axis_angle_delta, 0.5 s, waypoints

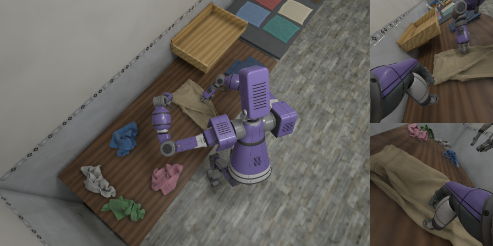R 486 79 22, 0 0 -100, -27 96 0, 39, tips 15 20 124, 21 74 126, 4 73 125, -12 75 121. L 446 402 202, 0 0 -100, -82 57 0, 30, tips 15 -24 124, 21 -69 125, 4 -69 125, -12 -70 122. Base. Camera -313 544 1583, 39 -14 -91, -29 -96 2

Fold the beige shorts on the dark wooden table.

right position: 0.0 0.0 0.0; gripper: 2.1; thumb: 0.0 0.8 0.0; index: 0.0 -1.2 0.0; middle: 0.0 -1.0 0.0; ring: 0.0 -1.0 0.0
left position: 0.0 0.0 0.0; gripper: 3.0; thumb: 0.0 0.1 0.0; index: 0.0 0.0 0.0
base: 0.0 0.0 0.0
